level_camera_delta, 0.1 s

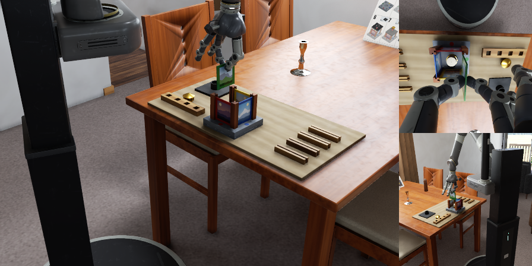R 82 540 1429, -5 100 6, -67 -8 74, 0, tips 0 -12 175, 30 98 175, 0 8 178, -30 102 174. Base. Camera 765, 0 49 87, 100 1 0

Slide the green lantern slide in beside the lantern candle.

R496505503501497501500t500511495i500500500m500483492r500506496 B500500500
